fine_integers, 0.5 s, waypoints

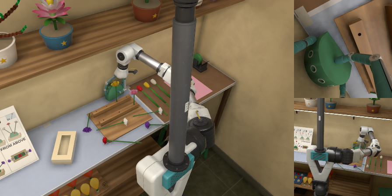R 708 -272 46, 8 13 -99, -53 84 7, 93, tips 0 -71 200, -12 -8 184, -64 36 199. Base. Camera -251 414 1152, 51 -50 -70, -66 -75 5
70758,-27220,4642,-8366,29060,1626,9332,0,-7149,20020,-1166,-811,18372,-6406,3604,19901,0,0,0

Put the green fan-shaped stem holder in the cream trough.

70106,-27614,8037,-8355,29076,1692,7855,0,-6195,20134,-1868,-1202,17881,-5132,2586,20053,6,9,0
